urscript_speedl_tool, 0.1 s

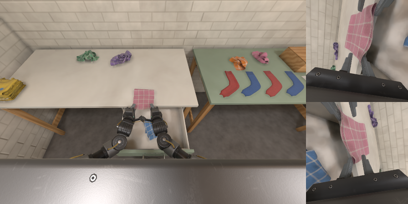R -9 704 407, -23 40 89, 0 -91 41, 28. L -135 704 408, 10 40 91, 0 91 -41, 28. Base. Head 0 57. Camera 1527, 0 84 54, 100 0 0

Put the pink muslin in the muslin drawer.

speedl(in_tool([-0.004, -0.015, 0.016, 0.00, 0.00, 0.00]), a=5) # right
rq_move(213) # right
speedl(in_tool([0.002, 0.009, 0.020, 0.00, 0.00, 0.00]), a=5) # left
rq_move(214) # left
set_base([0.000, 0.000, 0.00])
set_head([0.00, 0.00])
